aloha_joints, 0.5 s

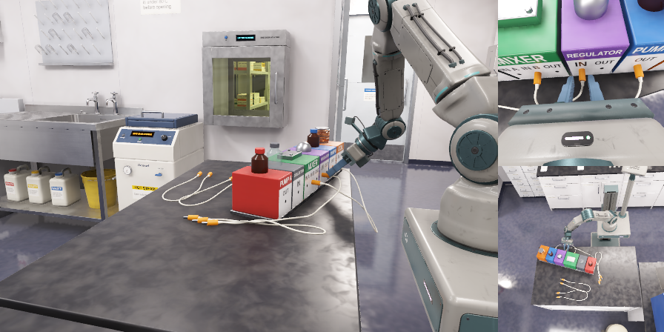R joints 50 40 -29 119 -81 -54 39, 332 -460 918, 68 -17 -71, -24 -97 0, 26. Torso joints 543. Base. Camera 319 667 1203, 24 -94 -24, -97 -25 1
[0.877, 0.702, -0.512, 2.071, -1.418, -0.942, 0.679, 0.24, 0.543, 0.000, 0.000, 0.000]

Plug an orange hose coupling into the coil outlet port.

[0.903, 0.573, -0.561, 2.173, -1.709, -1.076, 0.579, 0.24, 0.543, 0.000, 0.000, 0.000]
